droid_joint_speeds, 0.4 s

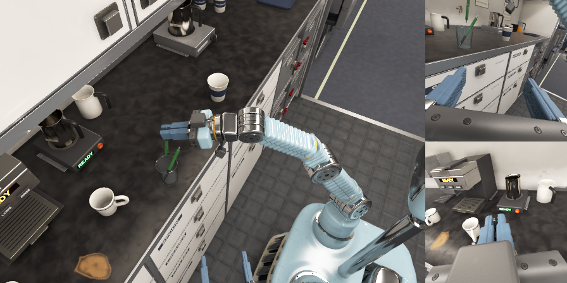R joints -52 42 -15 26 -21 48 12, 620 134 1142, 88 42 -20, 43 -90 0, 8. L joints 26 -23 -12 113 65 88 75, 352 301 964, 60 -80 -7, -80 -60 -4, 94. Torso joints 253. Camera 269 496 1760, 30 -51 -80, -87 -50 -1

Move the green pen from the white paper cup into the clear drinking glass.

[-0.04, 0.11, -0.09, 0.06, -0.06, 0.08, 0.16, 1.00, 0.00, 0.00, 0.00, 0.00, 0.00, 0.00, 0.00, 0.00, 0.000]
